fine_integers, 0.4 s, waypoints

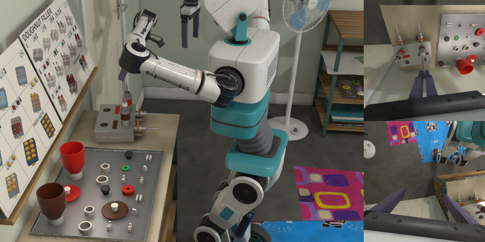R 382 -336 297, 0 0 -100, 0 100 0, 128. L 505 100 285, 38 17 -91, -41 91 0, 9. Base. Camera -351 1618 1128, 31 -79 -52, -93 -37 1
38156,-33571,29748,5,31414,3,12800,50511,10049,28494,-5667,26582,1228,904,0,0,0

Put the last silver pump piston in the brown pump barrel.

38153,-33569,29747,5,31414,1,12800,50429,10047,22696,-5662,26580,1224,4,-1,-3,1
